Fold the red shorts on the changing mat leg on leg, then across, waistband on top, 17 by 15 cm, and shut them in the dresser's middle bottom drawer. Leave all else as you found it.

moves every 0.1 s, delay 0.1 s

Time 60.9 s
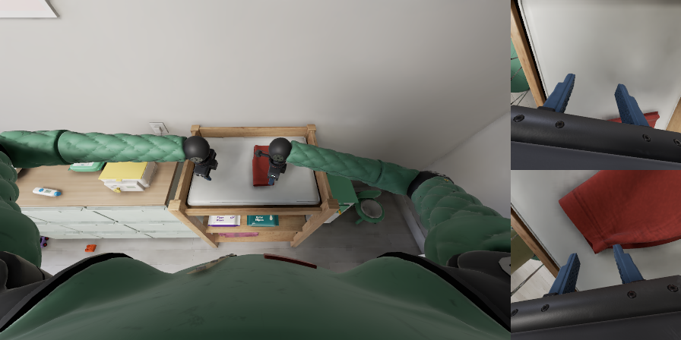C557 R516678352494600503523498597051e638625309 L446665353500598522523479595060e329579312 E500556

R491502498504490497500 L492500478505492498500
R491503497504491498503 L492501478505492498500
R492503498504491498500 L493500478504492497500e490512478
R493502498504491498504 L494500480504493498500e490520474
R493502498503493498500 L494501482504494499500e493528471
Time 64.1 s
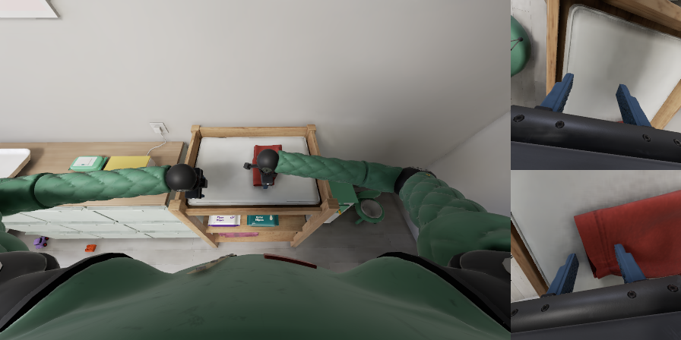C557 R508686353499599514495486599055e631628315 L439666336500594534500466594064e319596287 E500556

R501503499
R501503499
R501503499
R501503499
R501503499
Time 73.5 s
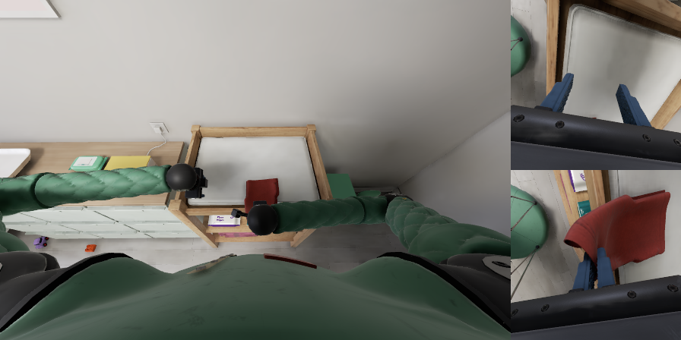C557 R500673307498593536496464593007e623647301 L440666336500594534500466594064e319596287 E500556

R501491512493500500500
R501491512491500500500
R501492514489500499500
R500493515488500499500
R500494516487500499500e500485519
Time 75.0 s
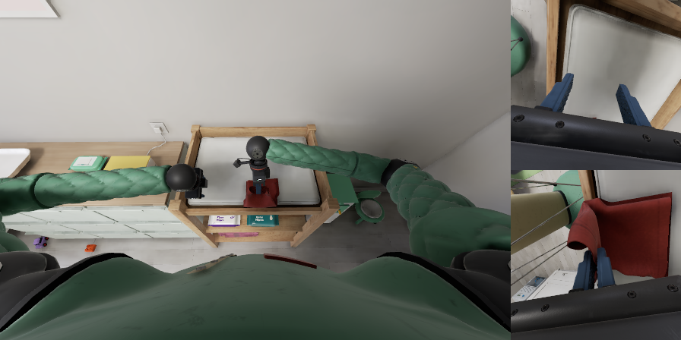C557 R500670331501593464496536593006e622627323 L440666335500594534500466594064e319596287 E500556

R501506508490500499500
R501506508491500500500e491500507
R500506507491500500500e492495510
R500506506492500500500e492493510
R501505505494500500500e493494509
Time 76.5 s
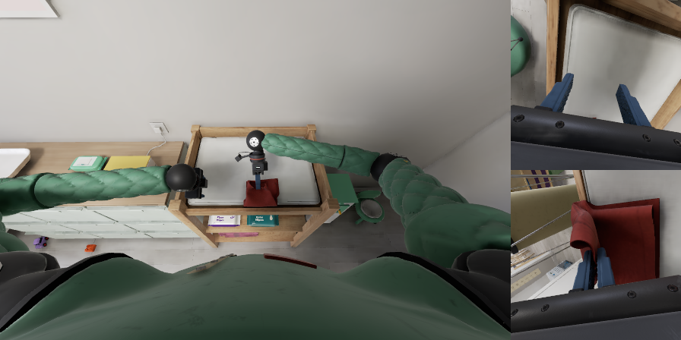C557 R500678340503577437497563577006e616625328 L440666335500594534500466594064e319596286 E500556

R502508504495500500500e492495509
R501506503496500500500e492498506
R501506503497500500500e492501503
R501505502498500500500
R502503501
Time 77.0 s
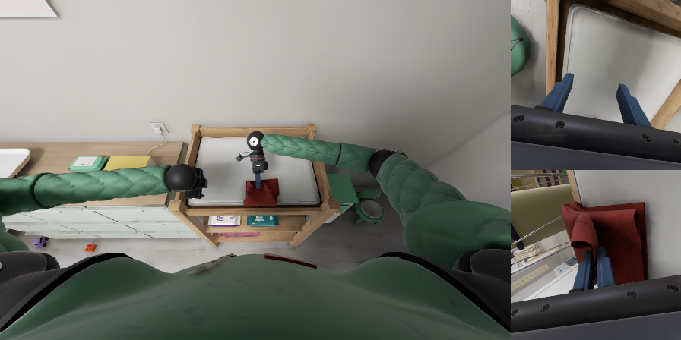C557 R500682342503572430497570572006e613623331 L440666335500594534500466594064e319596286 E500556

R501501500499500500500
hold
R501499499
hold
R501499499500500500507
hold
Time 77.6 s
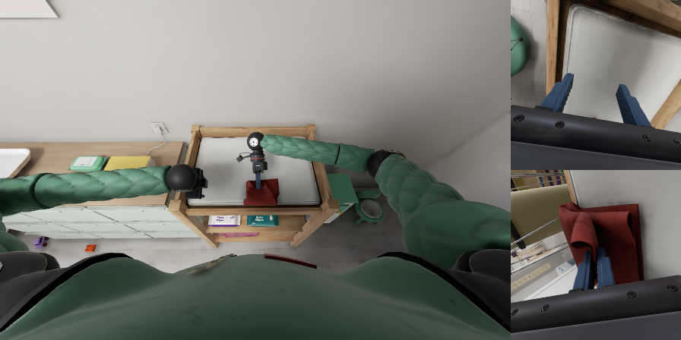C557 R500684343503570429497571570006e613624331 L440666335500594534500466594064e319596286 E500556

R501498499501500500515
R501497499
R501497500500500500503
R501497501
R501497501
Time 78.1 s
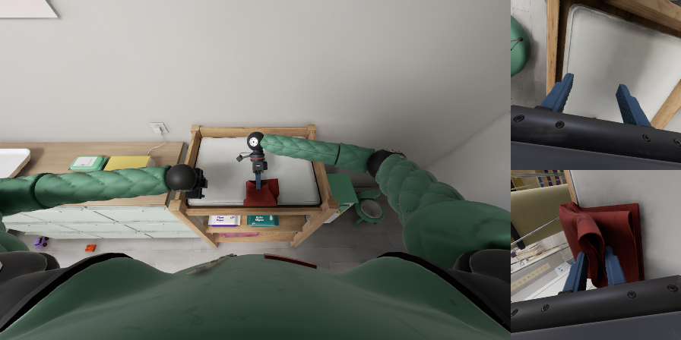C557 R500683343503571430497571571025e613623331 L440666335500594534500466594064e319596286 E500556

R501498503
R501499505
R501499507
R501499509
R501498509
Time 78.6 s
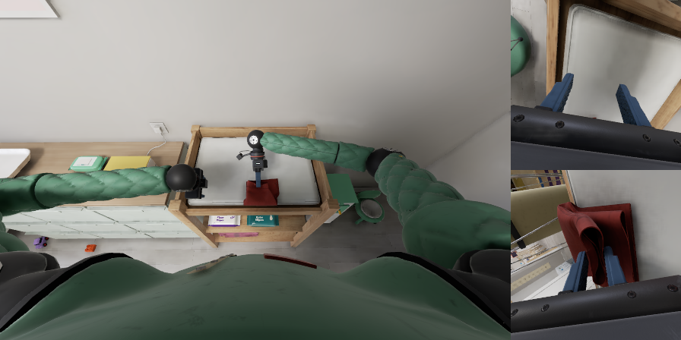C557 R500683346504571429497571571025e612623332 L440666335500594534500466594064e319596286 E500556

R501498510
R500497510
R500496510
R501494509e493492509
R501492509500500500504e494487512
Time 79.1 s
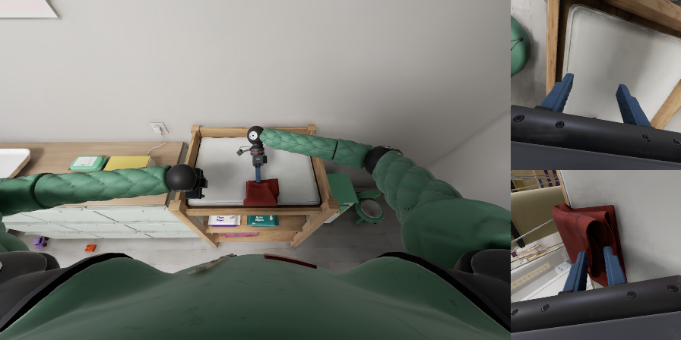C557 R500682352503571429497571571025e610622334 L440666335500594534500466594064e319596286 E500556

R501489509e494489511
R501486508500500500508e495491508
R501483506e496484511
R501482505500500500504e497477514
R501482504e498482511
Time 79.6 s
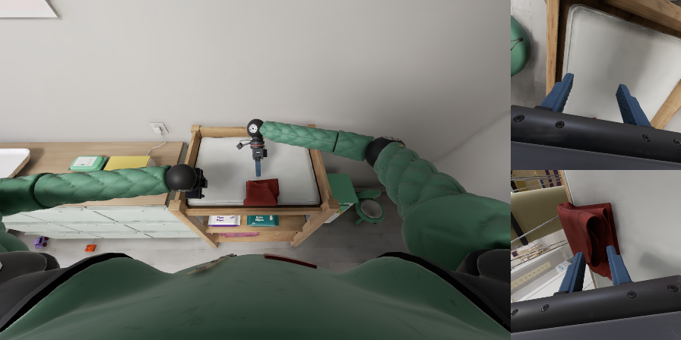C557 R500676357504570429497571570033e610614338 L440666335500594534500466594064e319596286 E500556

R501483501
R501489499
hold
hold
hold
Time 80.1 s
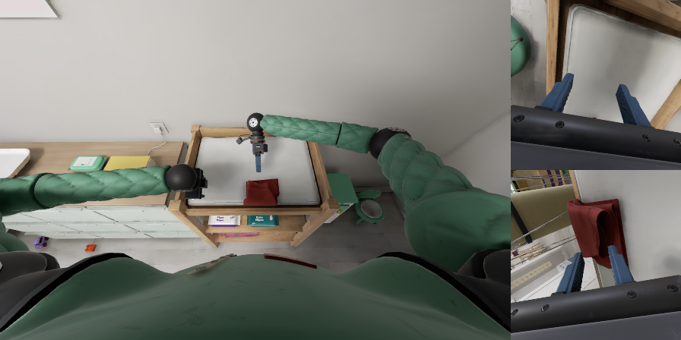C557 R501670358504571429497571570037e611609341 L440666335500594534500466594064e319596286 E500556

L509500497503501500500e505513500
L517502495506502500500e510526499
R501498499 L522503494507502500500e513531499
L523502494508502499500e514529499
L525503493508503499500e515529500
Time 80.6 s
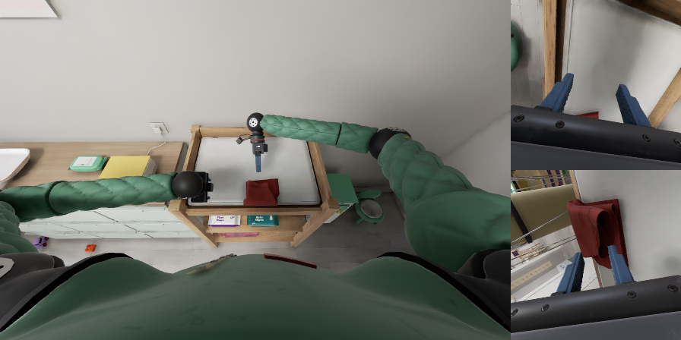C557 R501670358504570429497571570037e611609341 L447668333502591542502458591064e323605285 E500556

L526504492509503500500e517531501
L526504493510503500500e519534497
L527504493510503499500e519536491
L527504493510503499500e520537487
L527504492510504500500e521536485
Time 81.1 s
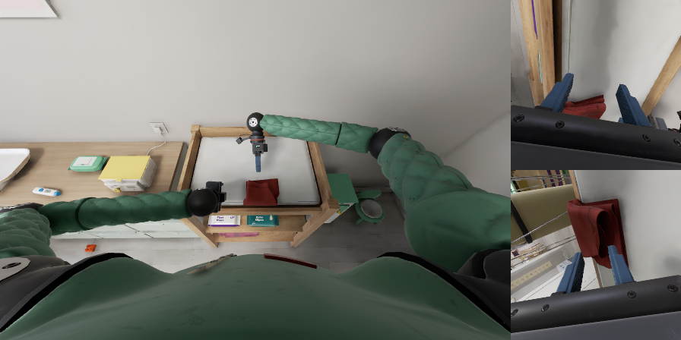C557 R500670358504570429497571570037e610609341 L460670330506582556506443582064e332623283 E500556

L526505492511504500500e521535482
L525504493511503499500e520533480
L525504493511503499500e520532477
L524504493512503499497e520530475
L523505493512501499500e522530473
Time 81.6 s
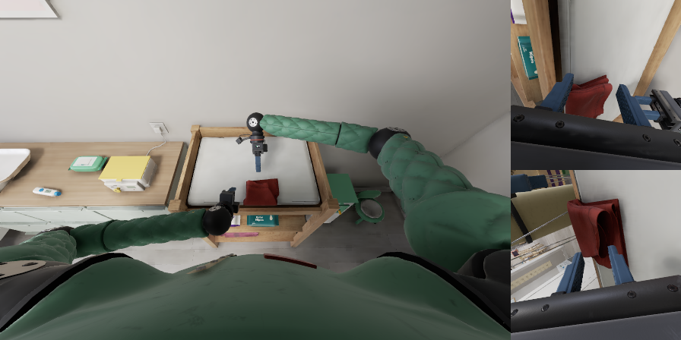C557 R500670358504570429497571570037e610609342 L474673327511570571510428569064e343642271 E500556

L521504494511499500500e525531472
L521504494510498500500e527529470
L521505493510497499500e528528468
L520504493510497499500e527526467
L519504493510497499500e527524467
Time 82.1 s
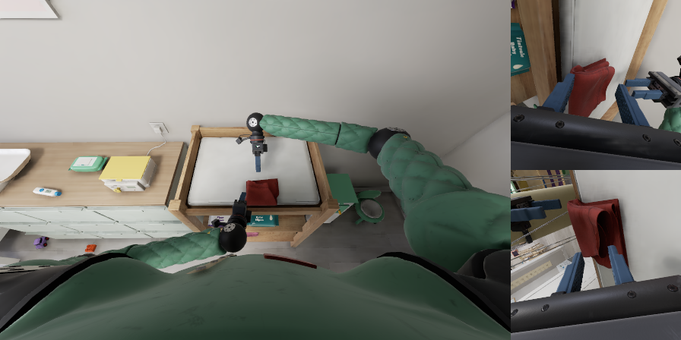C557 R500670358503570429497571570037e610609342 L485676324510554584507416554061e356659254 E500556

L517503494510497499500e526520467
L517503494510498499500e525517468
L516504495510498500500e522514478
L514504495510497500500e518510490
L513504495509497499500e515508496
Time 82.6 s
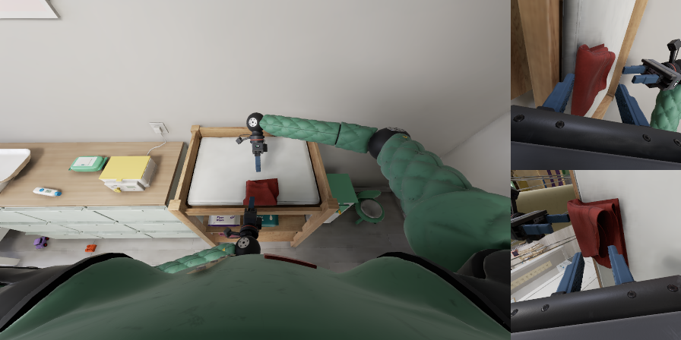C557 R500670359503571429497571570037e609609342 L493679321506538592504407538061e369669236 E500556

L512503496508498499500
L511503496508498500500
L509502496508498500500
L508503495508498499500
L508502496507498499500
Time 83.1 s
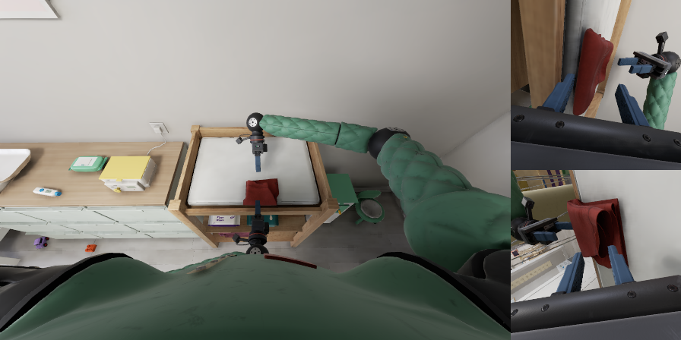C557 R500670359503570429497571570037e609609342 L499681320502523597502403523061e376673233 E500556

L507501497507499499500e512506490
L505502498506499500500e513505480
L502501497e510503485
hold
hold
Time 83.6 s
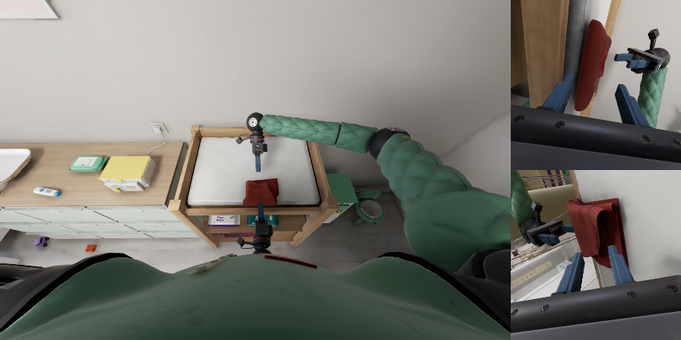C557 R500670359503571429497571570037e609609342 L502682319500514599500401514061e382675226 E500556

hold
hold
hold
hold
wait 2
L499500501e502501499
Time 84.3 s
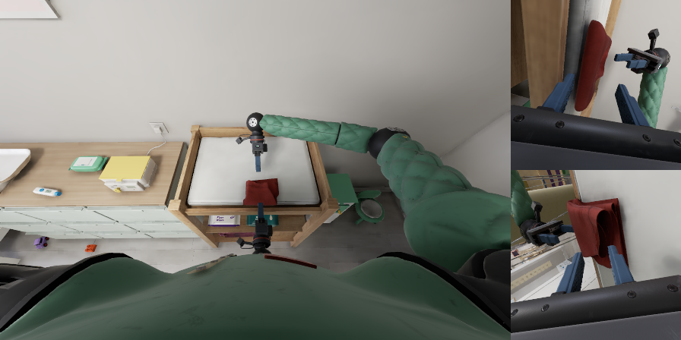C557 R500670359503570429497571570037e609609342 L502682319500514599500401514061e382675225 E500556

L499500503e504501497
L499500504e505502497
L499500505e504502499
L500501504e504501501
L500501504
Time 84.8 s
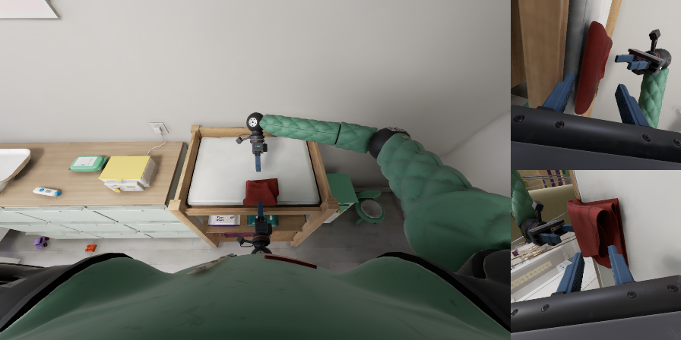C557 R500670359503570429497571570037e609609342 L501683321500514599500401514061e383676223 E500556

L500500505
L500499505
L500499504
L500500504
L500499505
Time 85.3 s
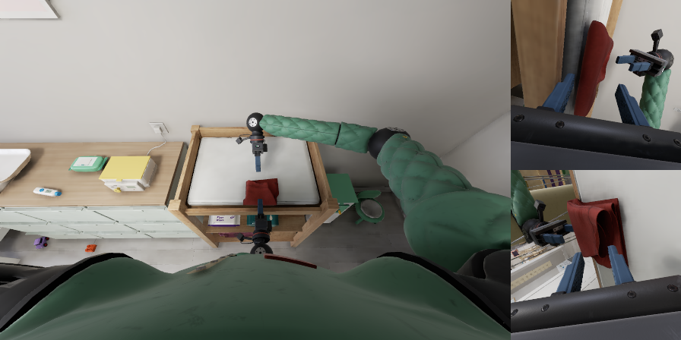C557 R500670359503570429497571570037e609609342 L501683324500514599500401514061e384676224 E500556

L500499505
L500499505
L500499505
L500499504
L499498503
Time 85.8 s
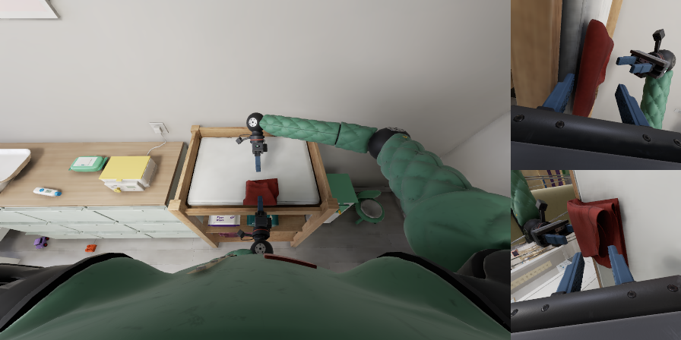C557 R500670359503570429497571570037e609609342 L501683327500514599500401514061e384676226 E500556

L499496502
L500495501
L500495500
L500494500
L500494499
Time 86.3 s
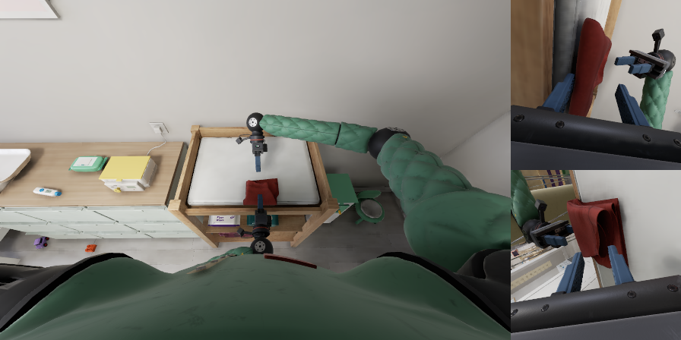C557 R500670359503570429497571570037e609609342 L501682328500514599500401514061e385677227 E500556

L500495500
L500495501
L500495502
L500499499500500500497
hold
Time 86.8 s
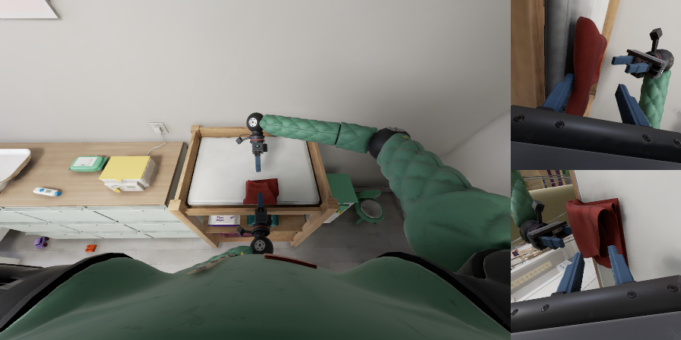C557 R500670359503570429497571570037e609609342 L501680329500514599501401514062e385677227 E500556

hold
hold
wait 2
L499497498501500499500
L499495498501499499500
L500495499
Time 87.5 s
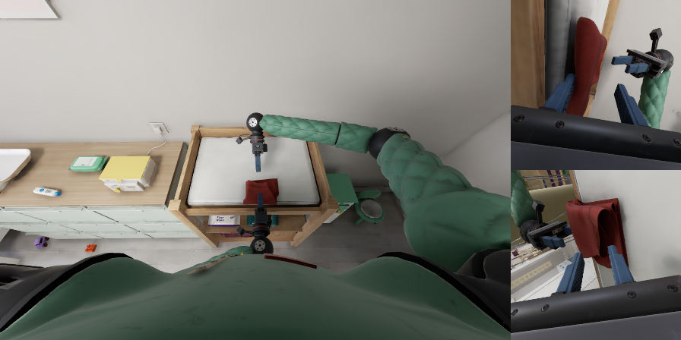C557 R500670359503570429497571570037e609609342 L501680329500514599500401514059e385677226 E500556

L501496500
L500497501
L499498503
L499499504
L500500504
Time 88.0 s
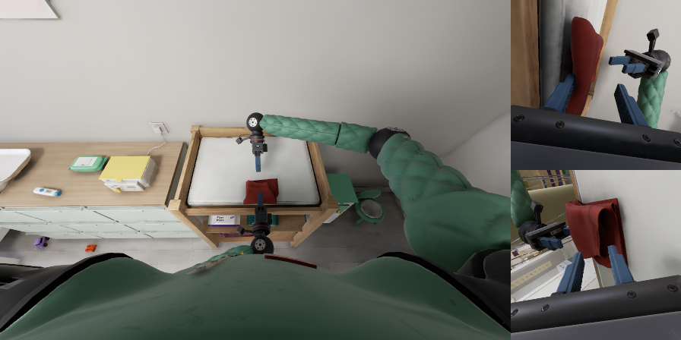C557 R500670359503570429497571570037e609609342 L501679330499513599499401513059e386677227 E500556

L500500505
L500499505
L500498505
L499498505
L499499505
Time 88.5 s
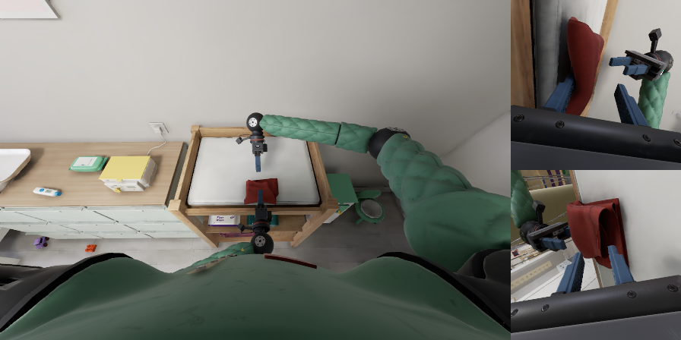C557 R500670359503570429497571570037e609609342 L501679332499514599499401514059e386677228 E500556

L500499504
hold
hold
hold
L500501499500501500494
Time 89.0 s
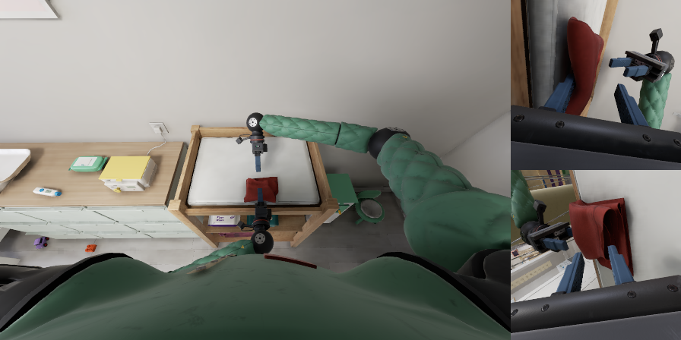C557 R500670359503570429497571570037e609609342 L501679334499514599500401514059e387677229 E500556

L500502500500501500487
L499503499e499500507
L499503499500500500494
L500503499
L500502498500500500493
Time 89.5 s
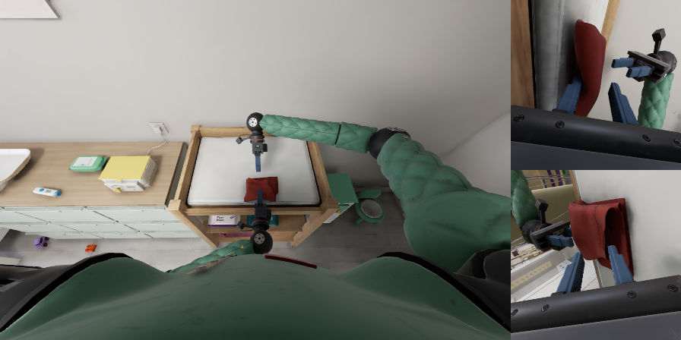C557 R500670359503570429497571570037e609609342 L501680335500514599500401514040e386677230 E500556

L500502498
L500503498500500500494
L500503499
L500502499500500500493
L500502499
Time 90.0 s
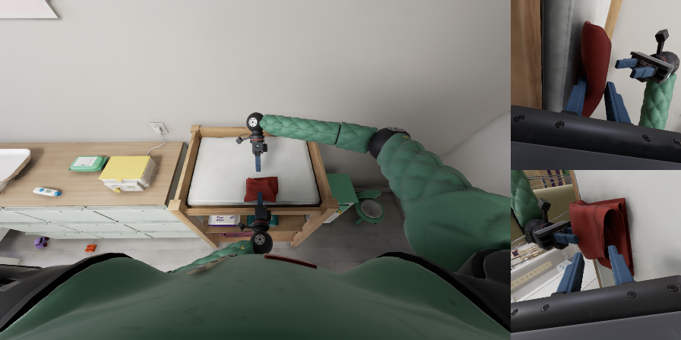C557 R500670359503570429497571570037e609609342 L501683334500514599500401514020e386677230 E500556

L500502498500500500493
L500502498
L500503499500500500493
L499503499500500500493
L499502499
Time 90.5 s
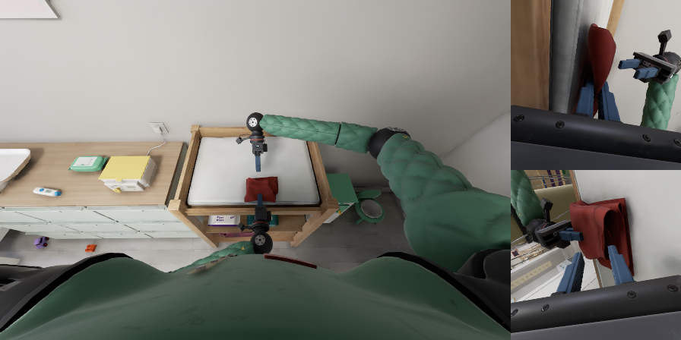C557 R500670359503570429497571570037e609609342 L501685334500514599500401514008e386677229 E500556

hold
hold
L500499499
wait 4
R510497500502500500500 L500497499498500500500
R519495502504500500503 L500496499496500500500
R524494503505500500500 L501495499495500500500
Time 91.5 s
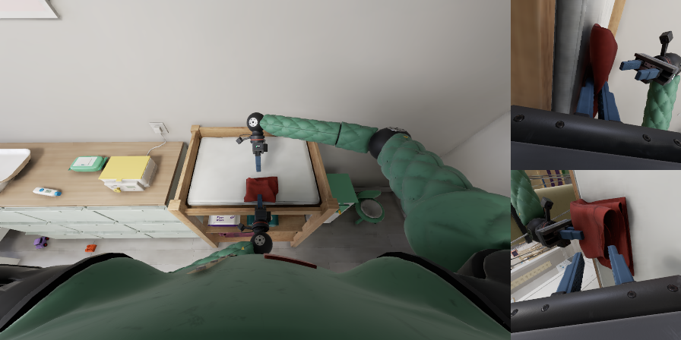C557 R502669359504571430497570571037e611608342 L501685334500515599500401515008e386677229 E500556

R524494502505500501500 L501494499495500500500
R524494503505501501500 L500493500494500500500
R523494502505501500500 L500493501494500500500
R523495502506500500500e519489493 L499493501494500500500
R522495502506500500503e518488494 L499493501494500500500
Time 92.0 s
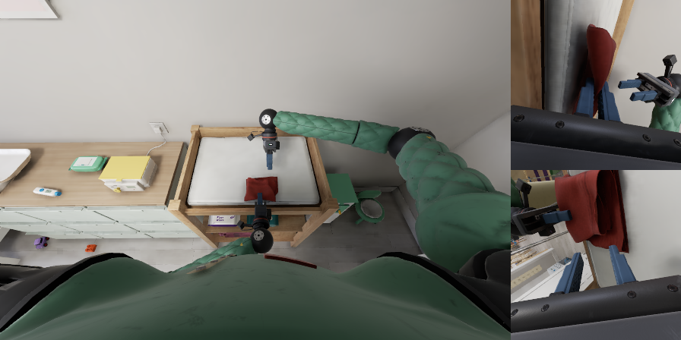C557 R514667361502578437497563578040e623604337 L501682334500526597500403526008e387678228 E500556

R522494502506500500500 L499491502493500500500
R522494501505500500500 L500491502492500500500
R522495501506500500500 L500490502491500500500
R520496500506501500500 L499490502490501500500e507502512
R520495499506501500500 L497489504489501500500e507502515
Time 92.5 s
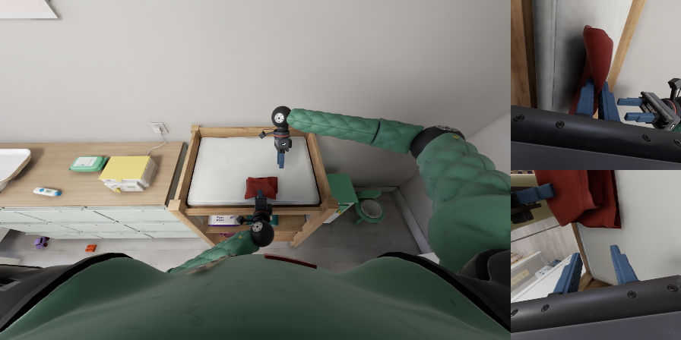C557 R527665362502584446497554584043e634598331 L501678336500539592500408539008e390679230 E500556

R519496499506500500503 L497488505488500500500e510503516
R517497498506500500500 L498487505488500500500e513504517
R516498497506500500505 L498487505488501500500e513504518
R515498495507500500500 L497487506488501500500e514504519
R514498495507500500500 L497486506488500500500e515504521
